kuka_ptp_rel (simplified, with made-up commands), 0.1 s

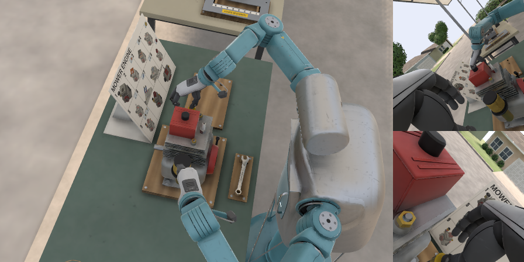R joints 116 56 -90 121 70 -73 56, 536 -199 966, 2 0 -100, 98 21 2, 33, tips 16 23 125, 21 71 126, 4 71 126. L joints 117 67 -68 105 128 -68 -23, 478 212 1128, 13 -32 -94, -35 87 -34, 41, tips 15 -19 125, 21 -74 126, 4 -74 125. Torso joints 187. Base. Camera 459 779 2169, 1 -59 -81, -99 -14 9

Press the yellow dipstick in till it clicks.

R: PTP_REL {A1 -0.18, A2 0.13, A3 -0.07, A4 0.10, A5 -0.21, A6 0.14, A7 0.03}
L: GRIP(40.5)
